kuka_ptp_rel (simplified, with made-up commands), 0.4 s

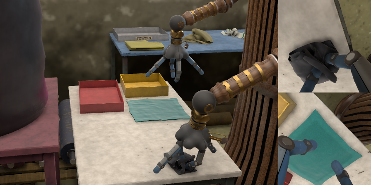R joints -38 -43 23 114 16 -74 -73, 246 -328 162, 0 0 -100, 2 100 0, 49, tips 0 -35 179, 146 0 157, 0 34 178, -146 0 157. L joints -48 -24 41 80 33 -58 -74, 378 307 33, 10 -24 -97, -37 89 -26, 12, tips 0 16 179, 141 0 162, 0 -16 179, -141 0 162. Torso joints 773. Base. Camera 815 1563 808, -18 -92 -35, -98 19 1

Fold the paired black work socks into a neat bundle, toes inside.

R: GRIP(49.5)
L: PTP_REL {A1 -0.27, A2 0.30, A3 -0.58, A4 0.81, A5 -4.80, A6 -1.89, A7 3.59}
L: GRIP(32.2)
L: SET_thumb({thumb_x 0.0, thumb_y 7.9, thumb_z 1.0})
L: SET_index({index_x 2.9, index_y 0.0, index_z -1.4})
L: SET_middle({middle_x 0.0, middle_y -9.8, middle_z 0.0})
L: SET_ring({ring_x -1.2, ring_y 0.0, ring_z -1.3})
